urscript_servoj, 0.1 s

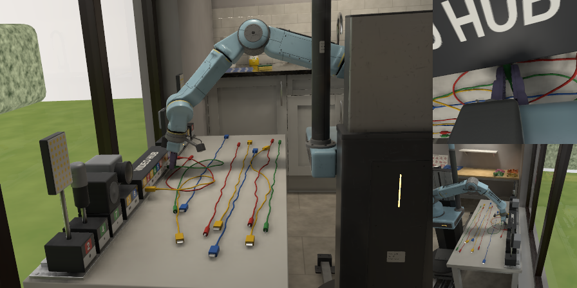R joints -84 64 20 76 -45 39 20, 6 660 38, 0 21 -98, 100 -1 0, 10. Torso joints 519. Base. Camera -1315 293 469, 95 16 -26, 14 -99 -6
servoj([-1.4654, 1.1256, 0.3530, 1.3210, -0.7790, 0.6772, 0.3435])
rq_move(219)
set_torso([0.519])
set_base([0.000, 0.000, 0.0000])

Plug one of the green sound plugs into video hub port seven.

servoj([-1.4660, 1.1410, 0.3570, 1.2828, -0.7792, 0.6992, 0.3216])
rq_move(255)
set_base([0.000, 0.000, -0.0001])
